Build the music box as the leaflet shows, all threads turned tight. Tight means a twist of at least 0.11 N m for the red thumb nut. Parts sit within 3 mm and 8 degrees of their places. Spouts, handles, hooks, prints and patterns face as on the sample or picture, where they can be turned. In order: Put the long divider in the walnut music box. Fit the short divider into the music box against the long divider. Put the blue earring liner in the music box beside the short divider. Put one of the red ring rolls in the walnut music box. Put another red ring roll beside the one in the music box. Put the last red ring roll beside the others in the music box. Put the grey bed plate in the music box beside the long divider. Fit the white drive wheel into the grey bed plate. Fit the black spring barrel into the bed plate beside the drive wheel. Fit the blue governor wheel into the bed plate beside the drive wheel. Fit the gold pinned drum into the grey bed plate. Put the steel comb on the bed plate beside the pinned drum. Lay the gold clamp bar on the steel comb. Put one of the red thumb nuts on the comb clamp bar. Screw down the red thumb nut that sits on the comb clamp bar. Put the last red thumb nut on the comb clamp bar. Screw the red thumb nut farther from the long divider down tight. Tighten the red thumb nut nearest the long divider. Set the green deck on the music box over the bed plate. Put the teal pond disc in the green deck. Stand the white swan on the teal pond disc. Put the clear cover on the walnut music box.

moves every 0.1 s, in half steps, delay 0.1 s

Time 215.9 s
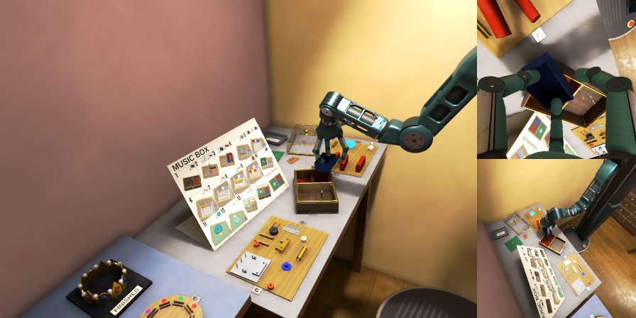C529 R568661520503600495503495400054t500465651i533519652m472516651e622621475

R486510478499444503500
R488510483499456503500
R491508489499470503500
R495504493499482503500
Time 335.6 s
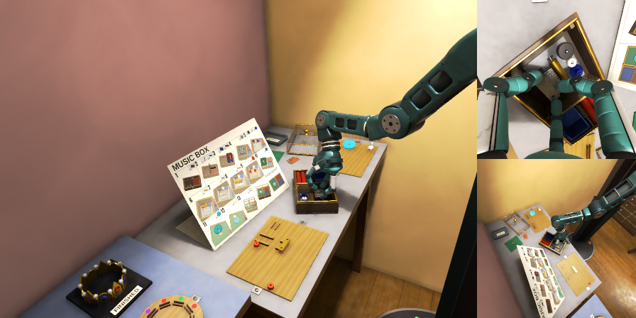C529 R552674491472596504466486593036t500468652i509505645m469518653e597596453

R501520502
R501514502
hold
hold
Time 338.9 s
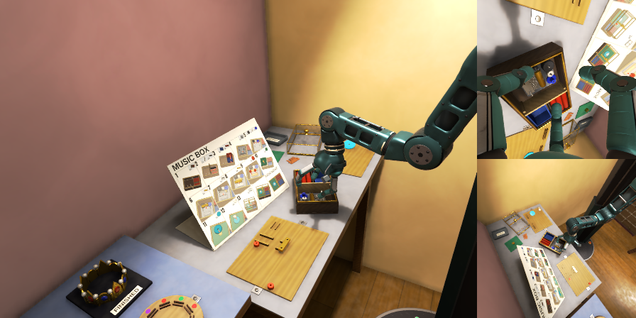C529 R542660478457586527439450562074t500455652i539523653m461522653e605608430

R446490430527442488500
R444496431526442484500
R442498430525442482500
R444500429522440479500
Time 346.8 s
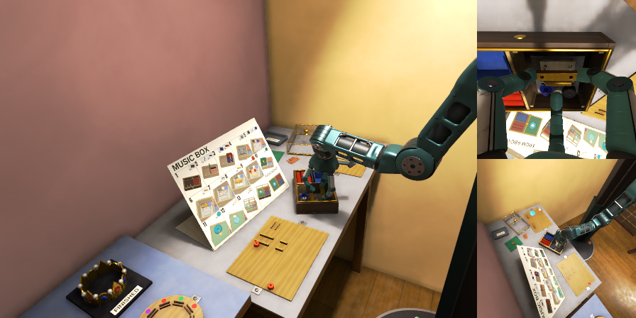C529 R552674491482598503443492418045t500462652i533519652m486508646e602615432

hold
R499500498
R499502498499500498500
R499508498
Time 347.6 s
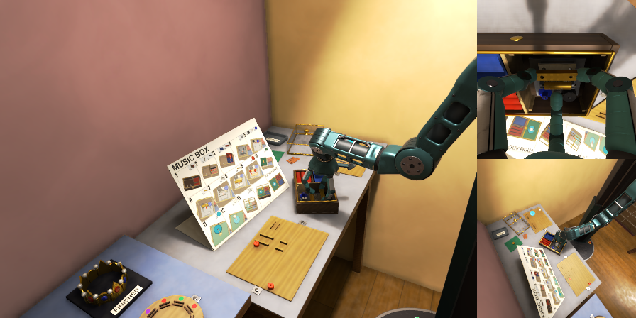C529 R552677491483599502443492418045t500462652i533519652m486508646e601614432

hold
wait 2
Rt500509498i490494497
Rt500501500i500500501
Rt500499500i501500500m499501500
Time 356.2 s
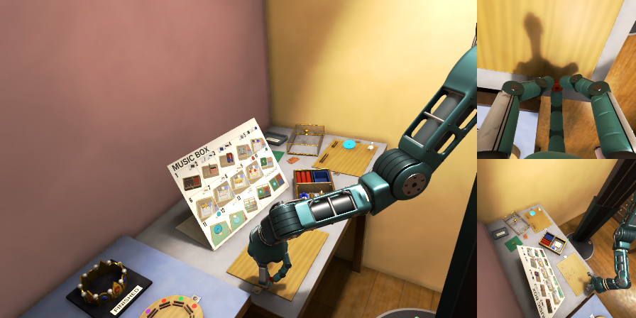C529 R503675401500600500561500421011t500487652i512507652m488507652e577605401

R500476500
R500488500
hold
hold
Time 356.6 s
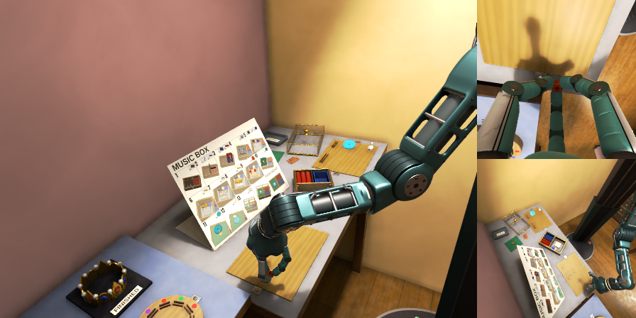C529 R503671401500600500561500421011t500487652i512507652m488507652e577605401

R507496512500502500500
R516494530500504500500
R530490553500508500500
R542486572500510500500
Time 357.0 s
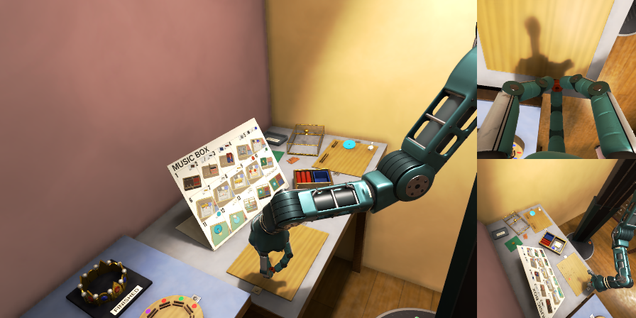C529 R506670407500600500558500419011t500487652i512507652m488507652e581608404

R550484588500510500500
R555486597500510500500
R558488598502512499500
R558492598501512497500
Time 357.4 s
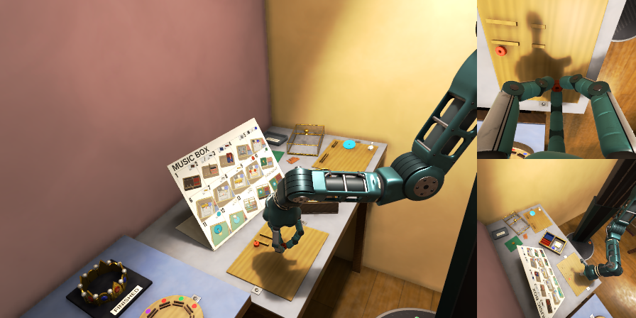C529 R517667426500600500552500414011t500487652i512507652m488507652e592614412

R556494599501512497500
R556498599500512500500
R556500599500512500500
R557500601502512499500
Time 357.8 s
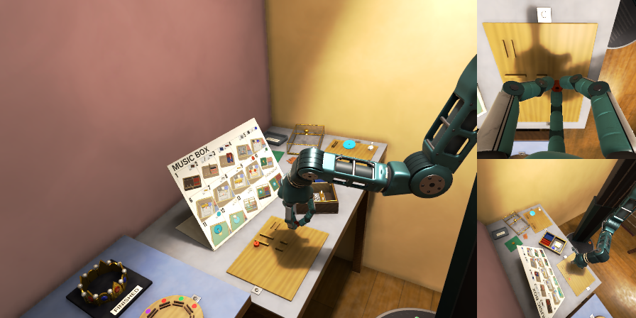C529 R529666447500600499544499410011t500487652i512507652m488507652e601617417

R556500599502512499500
R558500598502512499500
R556500599502512499500
R556500599502512499500
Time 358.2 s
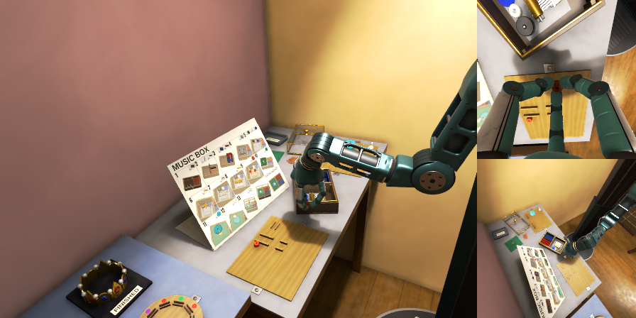C529 R541666468500600500536500407011t500487652i512507652m488507652e605617422

R556500599500512500500
R555502597500512500500
R550508588502512499500
R542516572502510499500
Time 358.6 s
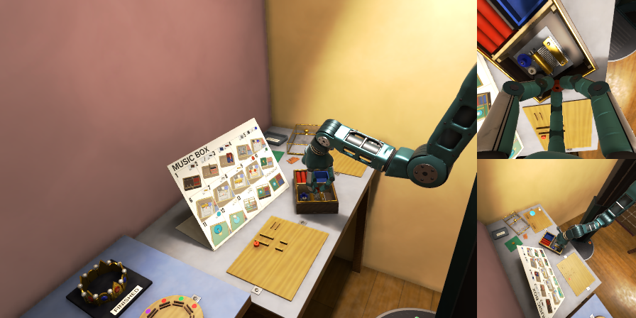C529 R552667488500600499528499404011t500487652i512507652m488507652e606617428

R529524549
R517526530502502499500
R507522512
R501516504
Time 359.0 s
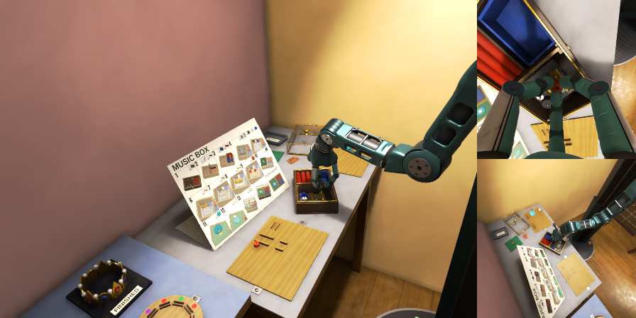C529 R557672496501600500525500403011t500487652i512507652m488507652e607616431

hold
hold
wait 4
R499500498
hold
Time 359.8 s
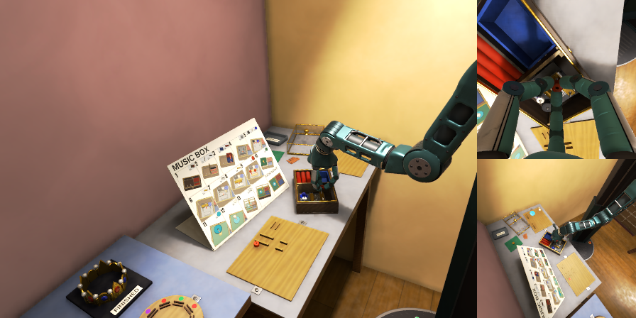C529 R557673496501600500525500403011t500487652i512507652m488507652e607616431

hold
hold
R500500500501502502500i488493493m514492491
hold
R500500500498502501500
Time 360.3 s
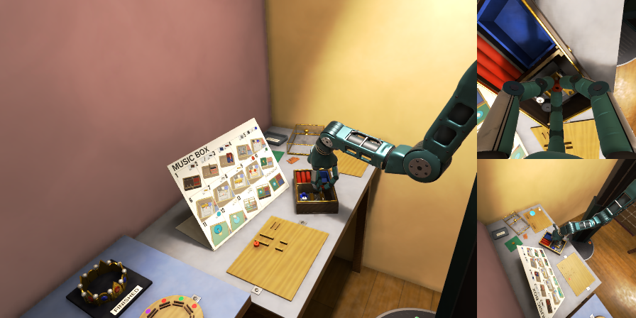C529 R557673496500600500525500403011t500487652i512507652m488507652e607616431

R500502500498504501500
R500506500500512500500
R500510500500518500500
R498506501500524500500
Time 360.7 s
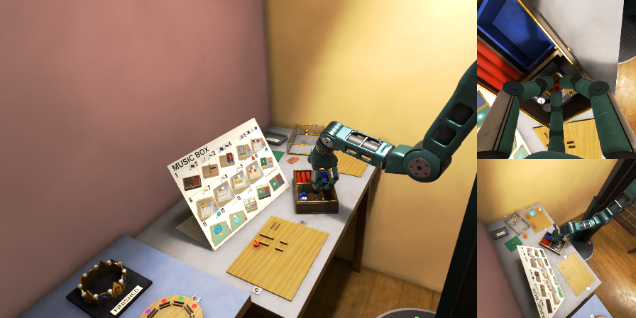C529 R557674496500600500519500402011t500487652i512507652m488507651e606616431

R500504500500530500500
R500502500500534500500
R500502500500536500500
R500502500500538500500
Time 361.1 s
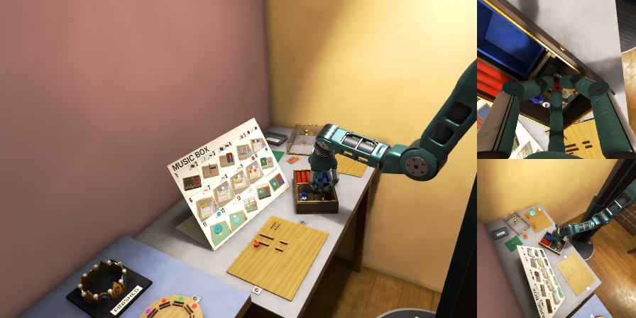C529 R556675496499600500497500400011t500487652i512507652m488507651e603615433

R500504500500540500500
R500502500500538500500
R500502500499536498500
R500502500499532498500
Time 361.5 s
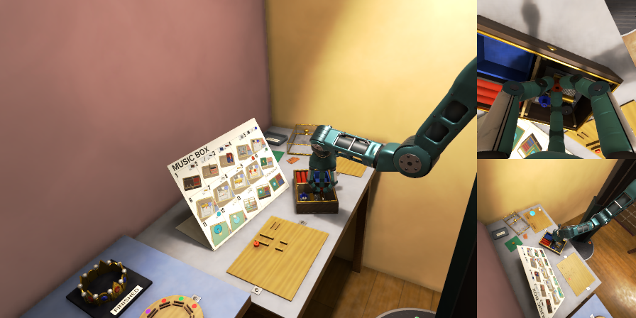C529 R557676496499600500469500405011t500487652i512507652m488507651e600613435

R500502500500526500500
R501502497500516500500
R500500500500508500500
hold
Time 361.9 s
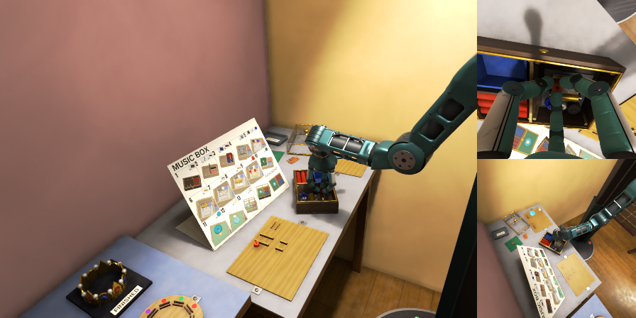C529 R557676496500600500454500411011t500487652i512507652m488507651e598612436

hold
hold
R499502498503502501500t500510495i485492492m515492491
R499502498503506501500t500511495i485491491m516492490
R499502498503512501500
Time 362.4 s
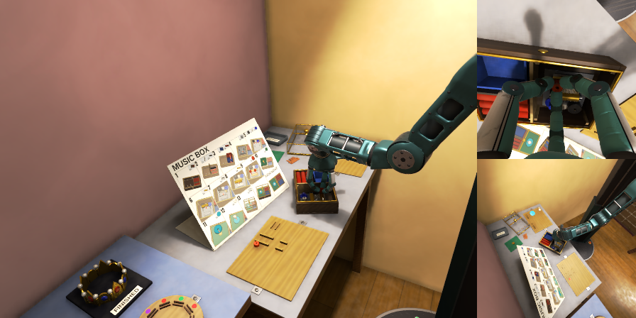C529 R557676496499600501453500412011t500487652i512507652m488507651e598612436

R498500501501522502500
R500500500498540501500
R500500500498560501500
R498500501498582501500
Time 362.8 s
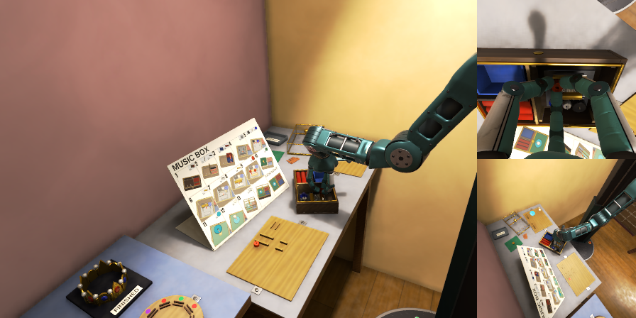C529 R557676496499600501434500425011t500487652i512507652m488507651e594610439

R498500501498600501500
R498498501498608501500
R498498501498610501500
R498498501499610503500
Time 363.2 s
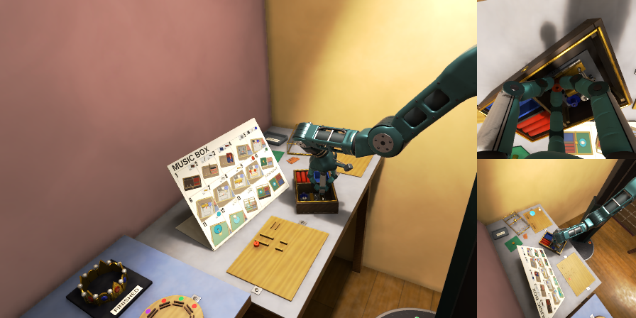C529 R557677496499600501401499487011t500487652i512507652m488507651e585600450

R499498503499608503500
R499500503499608503500
R499500503497610503500
R499500503497610503500
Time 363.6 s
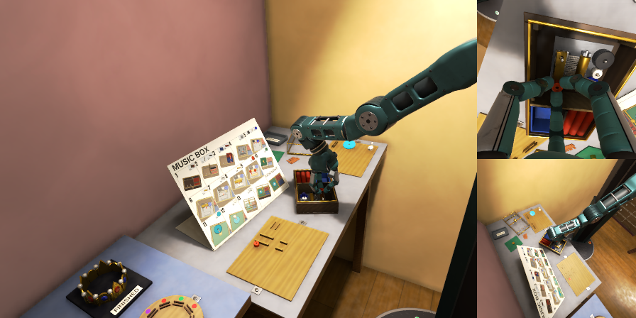C529 R557677495499600502420498561011t500487652i512507652m488507651e583591461

R499500503497610503500
R501500502499610503500
R501500502499612503500
R501500502500610504500i485491491m515492491
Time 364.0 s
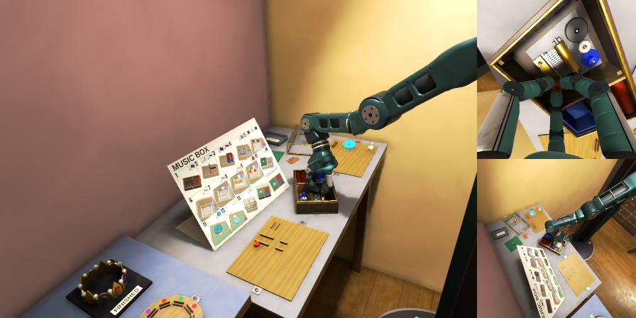C529 R557677495500600501488499599011t500487652i512507652m488507651e591596461

R501500504500610504500
R501500504501612504500
R501500502501612502500
R503502501500610504500
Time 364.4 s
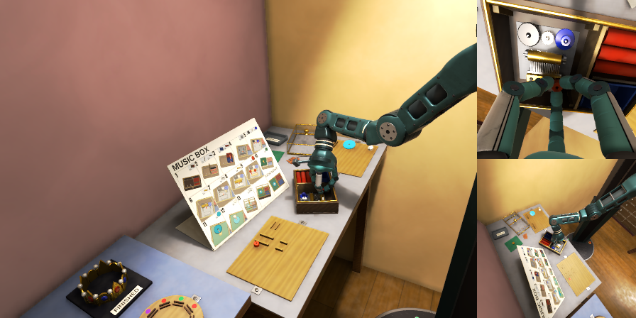C529 R556676496500600501562499578011t500487652i512507652m488507651e602607452

R503502501500610504500
R503502501501612504500
R503502501501612502500
R503500501501612502500
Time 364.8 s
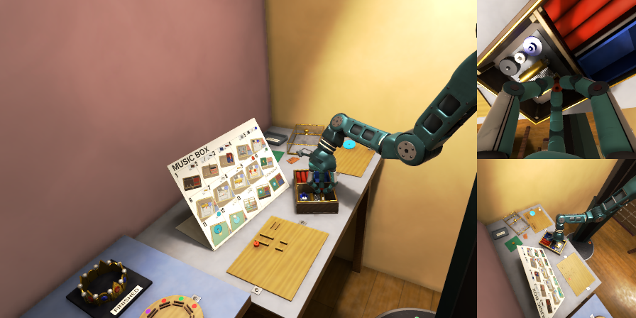C529 R556676496499600500599501511011t500487652i512507652m488507651e609614439

R503500501501608502500
R502500499503594501500
R502500499503572501500
R500500500503542501500
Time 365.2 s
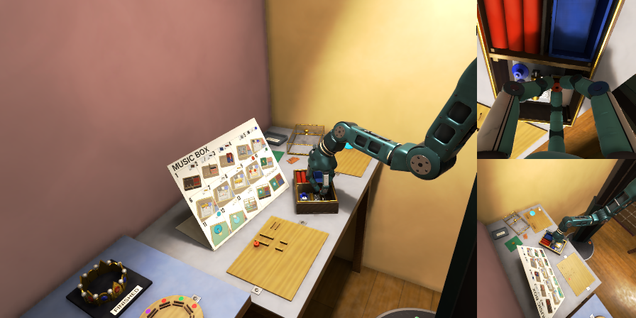C529 R556677496499600500582501443011t500487652i512507652m488507651e610617432

hold
hold
Ri485490491m515492492
R502498499t500509496i489492494m511494494
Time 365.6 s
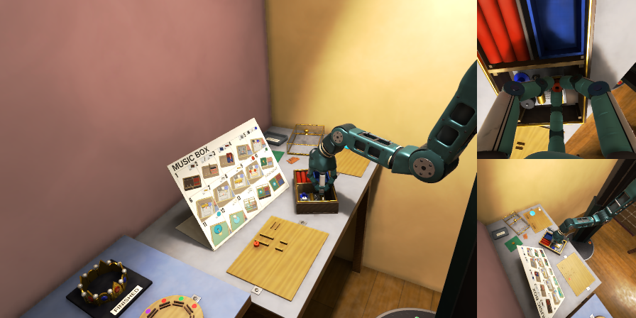C529 R556677496498600501574502433011t500487652i512507652m488507651e611617431

R502496499t500503499i496497498m504498498
R501494497t500499500i501500500m500500499
R502490499500490500500t500499500i501501500m499500500
R500486500500474500500t500498500i501501500m499501500
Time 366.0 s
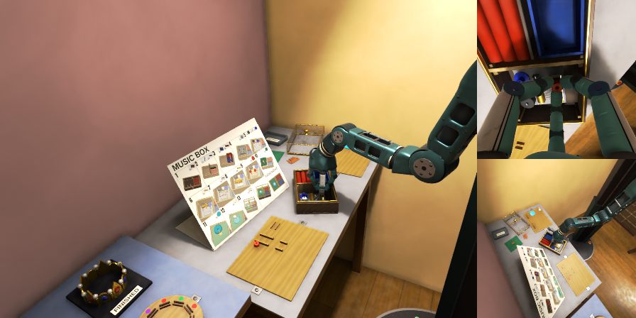C529 R556676495499600501575502434014t500485653i514508652m487508652e611617431

R501488502502452499500t500498500i502501500m498501500
R501492502502432499500t500498499
R500498500499410498500
R501498502499392498500t500498500
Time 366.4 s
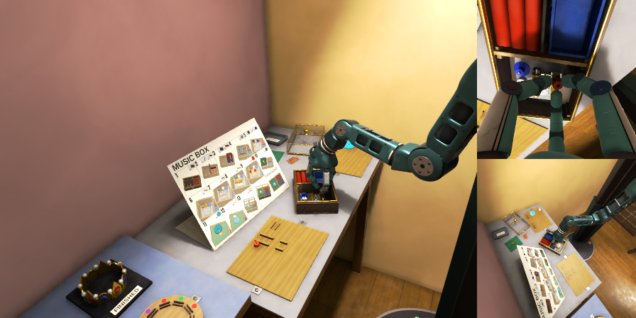C529 R557674495499600501595502468018t500483652i515509652m485509652e610616435

R499498503499384498500
R499500503499384498500m499501501
R499500503499384498500i501500500
R501500502497384499500
